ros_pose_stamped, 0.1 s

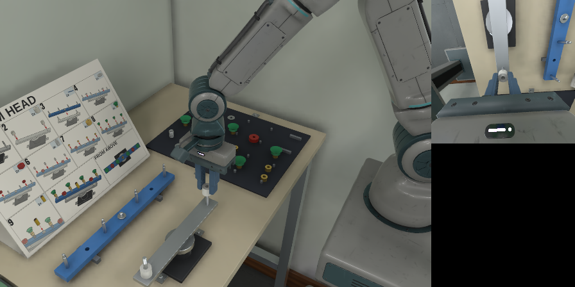R 444 188 114, -1 0 -100, 100 0 -1, 20. Base. Camera 97 761 738, 40 -69 -60, -86 -51 2
pose: {position: {x: 0.4436, y: 0.1884, z: 0.1136}, orientation: {x: -0.708, y: -0.706, z: 0.003, w: 0.001}}
gripper: {position: 0.0202}
base: {forward: 0.0000, left: 0.0000, turn_left: 0.000}

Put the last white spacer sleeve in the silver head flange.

pose: {position: {x: 0.4419, y: 0.1875, z: 0.1115}, orientation: {x: -0.708, y: -0.706, z: 0.002, w: 0.001}}
gripper: {position: 0.0004}
